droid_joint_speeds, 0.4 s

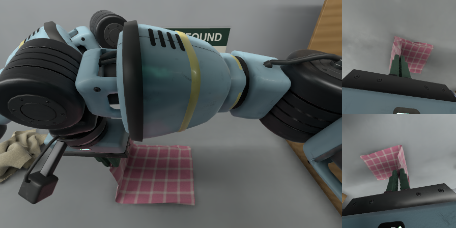R joints 131 -7 -82 93 88 -98 103, 406 124 183, 22 0 -98, 4 100 0, 7. L joints 118 22 -67 83 84 -111 -124, 566 121 183, 0 0 -100, -4 -100 0, 3. Torso joints 358. Base. Head 0 40. Camera 216 0 468, 77 0 -64, 0 -100 0

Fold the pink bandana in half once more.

[-0.07, 0.18, -0.03, 0.23, -0.02, 0.03, 0.02, 0.95, 0.13, -0.08, -0.31, -0.05, 0.15, 0.23, 0.10, 1.00, 0.001, 0.000, 0.000, 0.000, 0.00, 0.00]
